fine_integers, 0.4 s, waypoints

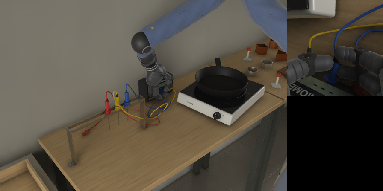R 785 -330 898, -16 -38 -91, 18 90 -40, 2, tips 0 -14 158, 15 8 160, -15 13 161. Base. Camera 127 800 1727, 48 -69 -54, -83 -56 -1
78523,-33045,89774,-3110,-29447,6105,217,0,-1401,15771,1517,814,15986,-1517,1318,16057,0,0,0

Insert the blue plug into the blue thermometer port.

79328,-33277,89760,-3144,-29454,6073,0,0,548,14469,1517,-893,14882,-1517,-486,14943,23,-5,3
